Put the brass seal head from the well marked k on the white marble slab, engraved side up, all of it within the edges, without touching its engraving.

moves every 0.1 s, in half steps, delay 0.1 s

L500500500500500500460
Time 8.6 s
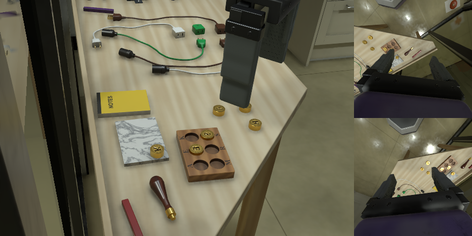C537 R573556420500600500450500414094e644487461 L523555343500600500450500414094e603475349

L495510511500500500460
L484526526500500500462
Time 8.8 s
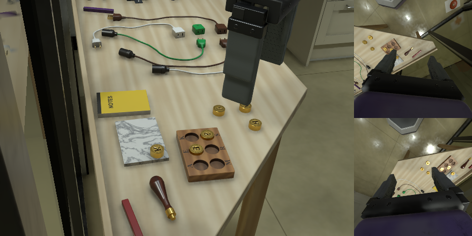C537 R573556420500600500450500414094e644487461 L523556343500600500450500414068e603475349

L470548547
L458570566
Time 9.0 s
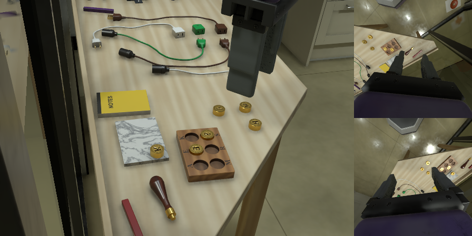C537 R573555420500600500450500414094e644487461 L522559346500600500450500414046e601476350

L449586581
L446596589
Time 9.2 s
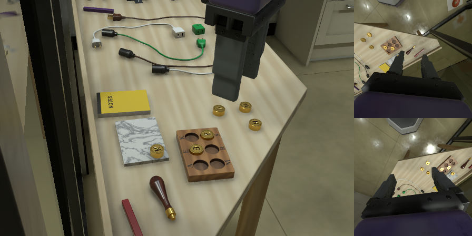C537 R573556420500600500450500414094e644487461 L518565352500600500450500414046e595479353

L444600591
L446602591e428566549
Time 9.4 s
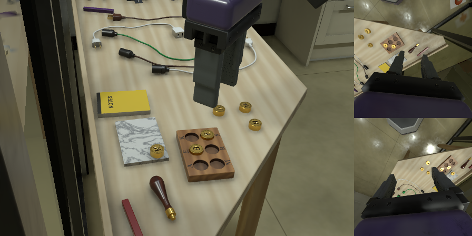C537 R573556420500600500450500414094e644487461 L513573359501600500450500414046e589483356

L446604589
L448606587
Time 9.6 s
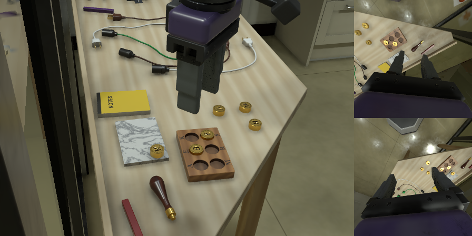C537 R573556420500600500450500414094e644487461 L510579364501600500450500414046e586485358

L447608585
L451612581
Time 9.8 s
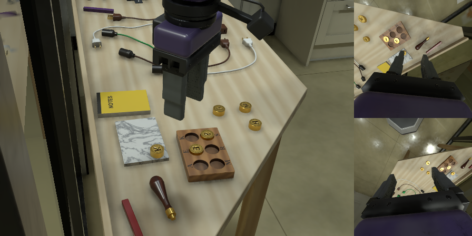C537 R573556420500600500450500414094e644487461 L505589373501600499450500414046e578495363

L457610574
L461606562
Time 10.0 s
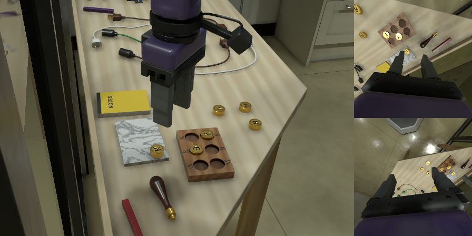C537 R573556420500600500450500414094e644487461 L501598379501600499450500414046e573502365

L470594549
L479578534
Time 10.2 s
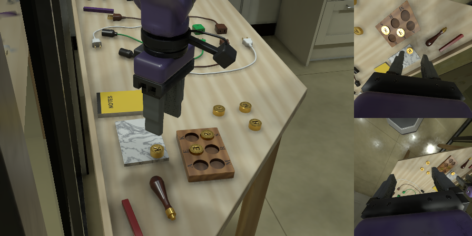C537 R572556420500600500450500414094e644487461 L498606383501600499450500414046e569509367

L488558519
L495538511
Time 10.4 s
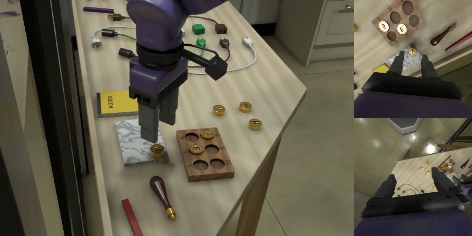C537 R572556420500600500450500414094e644487461 L497611385501600500450500414046e567514368

L498522504
hold
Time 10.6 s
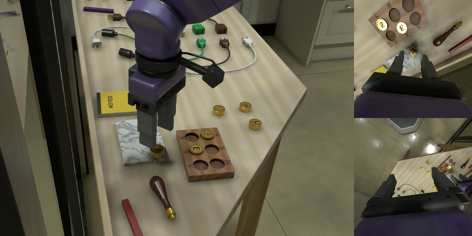C537 R572556420500600500450500414094e644487461 L497613386500600500450500414046e567515368

hold
hold
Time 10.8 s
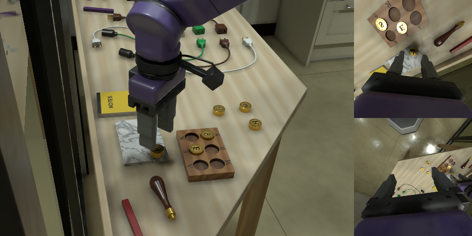C537 R573556420500600500450500414094e644487461 L497614386500600500450500414046e567515368

L500504500
L500518498e499514506
L500534496
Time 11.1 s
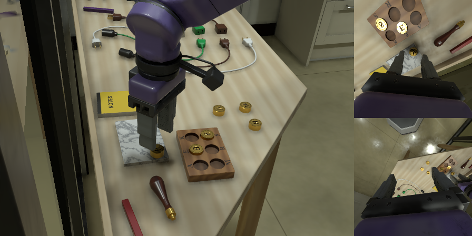C537 R573556420500600500450500414094e644487461 L497614386500600500450500414046e566516368

L500542496
L500540496
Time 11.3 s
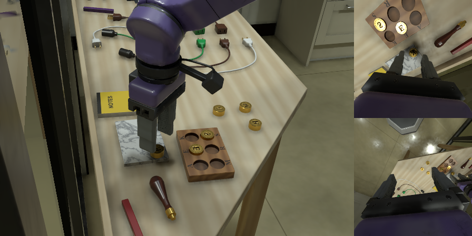C537 R573556420500600500450500414094e644487461 L497617385500600500450500414046e566518369

L500530498
L500520500
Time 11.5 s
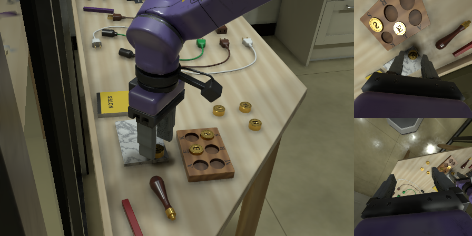C537 R572556420500600500450500414094e644487461 L497620385500600500450500414046e565520369

hold
hold
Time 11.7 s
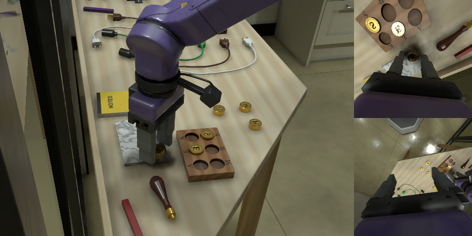C537 R572556420500600500450500414094e644487461 L497622385500600500450500414046e565521369

hold
L500500500500500500471
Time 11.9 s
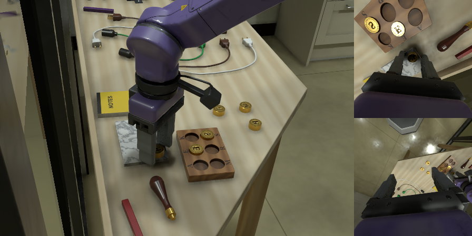C537 R573556420500600500450500414094e644487461 L497622385500600500450500414046e565521369

hold
hold
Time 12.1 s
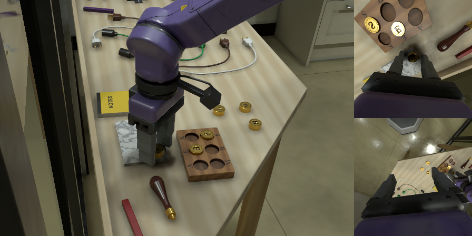C537 R573556420500600500450500414094e644487461 L497622385500600500450500414046e565521369

hold
hold
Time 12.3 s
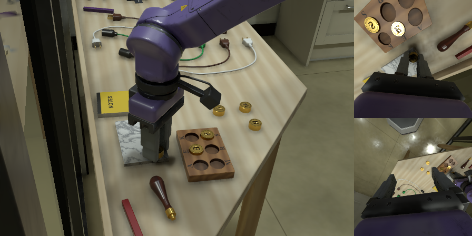C537 R573556420500600500450500414094e644487461 L497622385500600500450500414024e565521369

L502500500500500500491
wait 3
L500488500
L500476500
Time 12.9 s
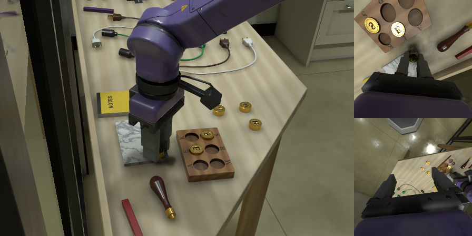C537 R573556420500600500450500414094e644487461 L497622385500600500450500414024e565520369

L498464502
L496458504
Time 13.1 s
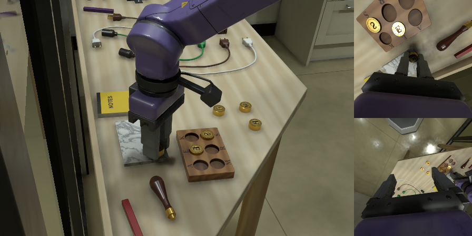C537 R572556420500600500450500414094e644487461 L497619385500600500450500414024e566519369

L487454517
L477456530
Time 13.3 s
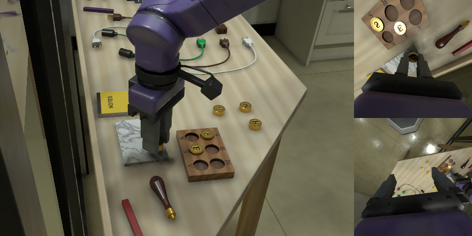C537 R573556420500600500450500414094e644487461 L496616386500600500450500414024e566517368

L466476543
L462500548
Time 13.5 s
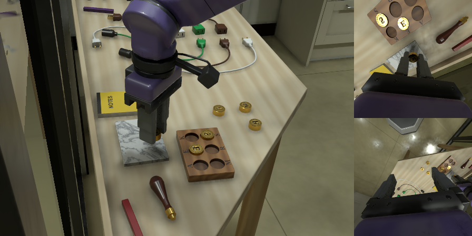C537 R573556420500600500450500414094e644487461 L494613389500600500450500414024e565519368

L468520543
L477530532500500500500
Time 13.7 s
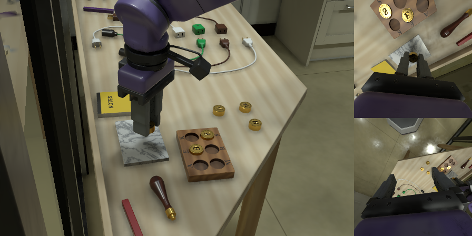C537 R573556420500600500450500414094e644487461 L492613392500600500450500414024e564522368

L486528519
L493520509
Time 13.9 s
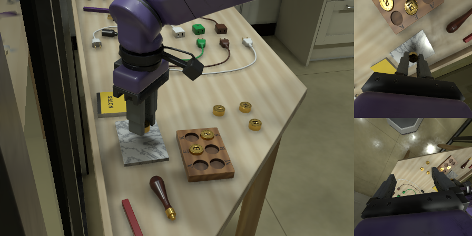C537 R572556420500600500450500414094e644487461 L490617395501600499450500414024e562529368

L496512504
hold
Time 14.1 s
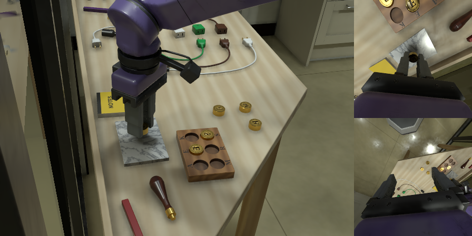C537 R572556420500600500450500414094e644487461 L489618395500600500450500414024e561530368

hold
hold
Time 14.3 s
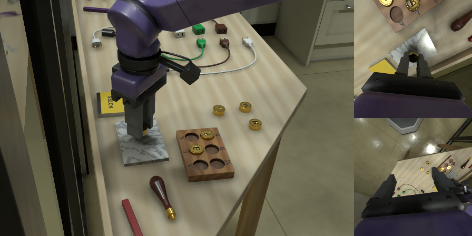C537 R573556420500600500450500414094e644487461 L489618395500600500450500414024e561531368

hold
L502510500
L502520500
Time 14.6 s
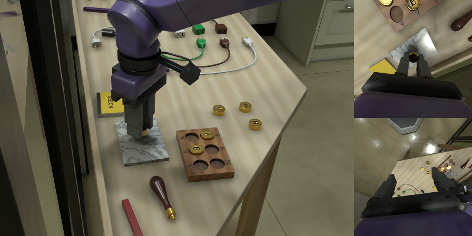C537 R573556420500600500450500414094e644487461 L489618395500600500450500414024e561531368

L502524500
L500520500
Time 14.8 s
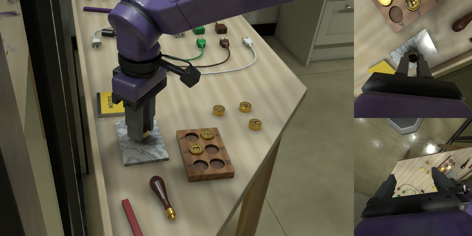C537 R573556420500600500450500414094e644487461 L489620395500600500450500414024e561532368

L500514500
hold
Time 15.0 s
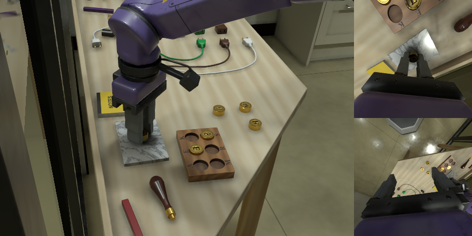C537 R572556420500600500450500414094e644487461 L489622395500600500450500414024e561533368

hold
hold
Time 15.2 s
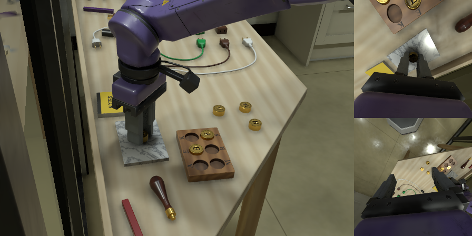C537 R573556420500600500450500414094e644487461 L489622395500600500450500414024e561533367

L500500500500500500518
hold
hold
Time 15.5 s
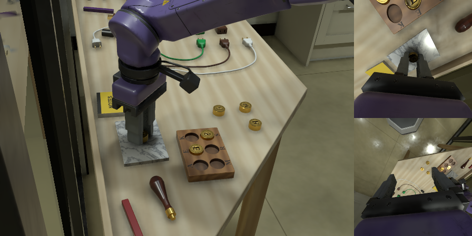C537 R573556420500600500450500414094e644487461 L489622395500600500450500414042e561533367

hold
L500498500
L500482500
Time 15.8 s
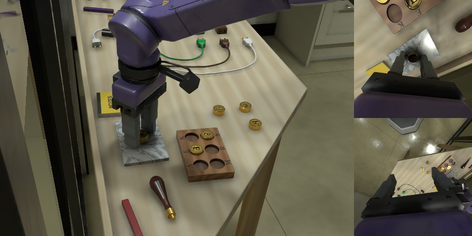C537 R573556420500600500450500414094e644487461 L489622395500600500450500414042e561534367

L500462500
L500426500
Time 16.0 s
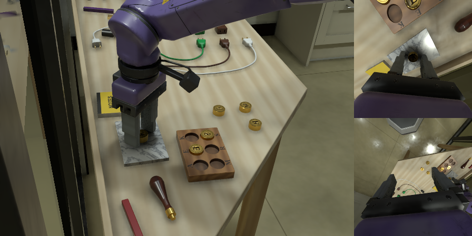C537 R572556420500600500450500414094e644487461 L489621395500600500450500414042e561533367

L502396500
L502388500e522432502
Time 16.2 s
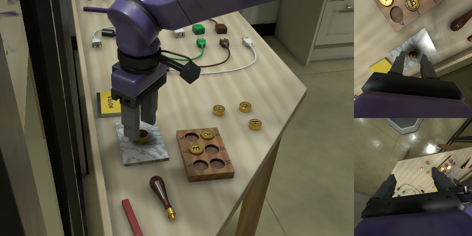C537 R572556420500600500450500414094e644487461 L489613395500600500450500414042e562527367

L502398500
L502432500500500500500
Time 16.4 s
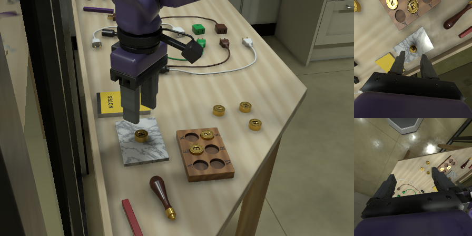C537 R573555420500600500450500414094e644487461 L489604395500600500450500414042e564522368

hold
hold
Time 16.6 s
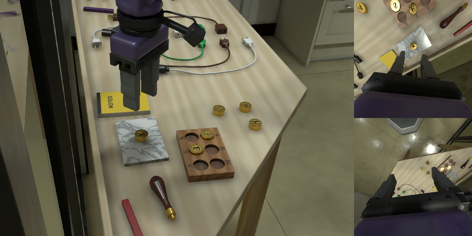C537 R573556420500600500450500414094e644487461 L489601395500600500450500414042e564520368

hold
hold
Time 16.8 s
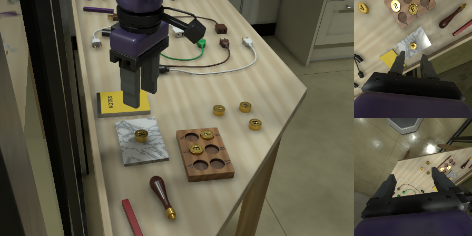C537 R572556420500600500450500414094e644487461 L489600395500600500450500414042e564519368

hold
hold
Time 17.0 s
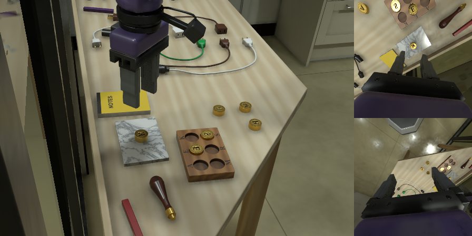C537 R573556420500600500450500414094e644487461 L489600395500600500450500414042e564519368

hold
hold
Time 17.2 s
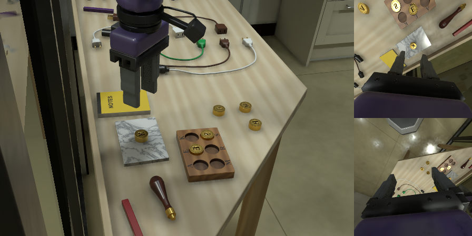C537 R573556420500600500450500414094e644487461 L489600395500600500450500414042e564519368

hold
hold
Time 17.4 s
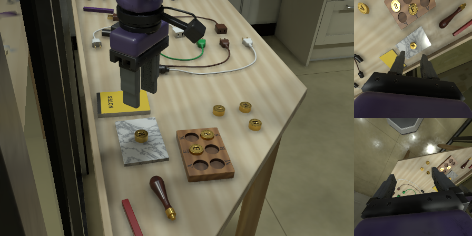C537 R573556420500600500450500414094e644487461 L489600395500600500450500414042e564519368

done
